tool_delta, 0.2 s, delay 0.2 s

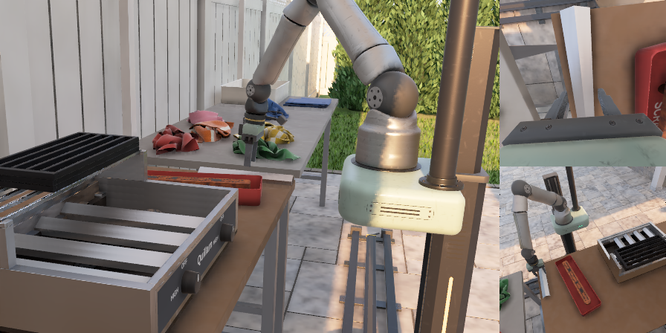R 14 404 1603, -8 100 2, -23 0 -97, 58. Camera 441, 1 26 97, 100 -3 0

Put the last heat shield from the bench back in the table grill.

R493500542500500500500
